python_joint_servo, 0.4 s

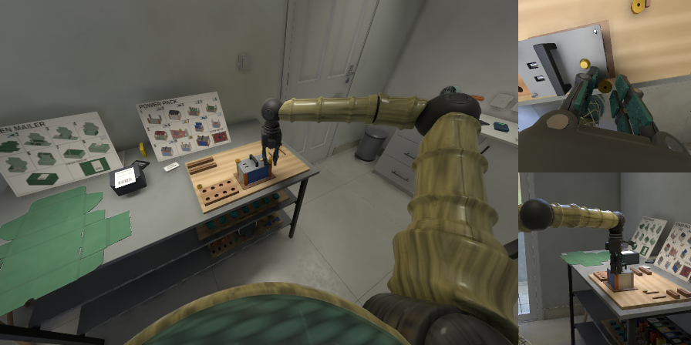R joints 111 51 68 107 101 81 67, 723 -249 125, 0 0 -100, -25 -97 0, 32. Torso joints 563. Camera 131 -24 618, 71 -21 -67, -28 -96 0
arm.servo_j([1.932, 0.891, 1.191, 1.867, 1.761, 1.418, 1.168])
arm.gripper.move(0.032)
torso.move(0.563)

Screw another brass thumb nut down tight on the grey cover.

arm.servo_j([1.903, 0.899, 1.229, 1.868, 1.746, 1.439, 0.331])
